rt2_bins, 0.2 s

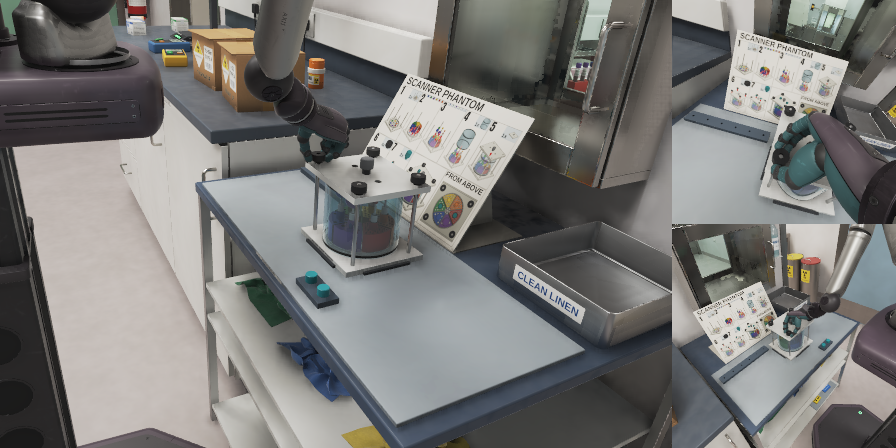R 457 114 962, 11 41 -91, 99 -4 10, 20, tips 14 23 124, 24 58 125, 6 59 126, -10 43 56, -22 42 51. Base. Camera 48 -814 1317, 39 81 -44, 91 -41 6

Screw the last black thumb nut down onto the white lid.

0 128 128 129 126 128 128 237 126 114 131 129 133 130 128 133 130 128 128 128 128 128 128 128 128 128
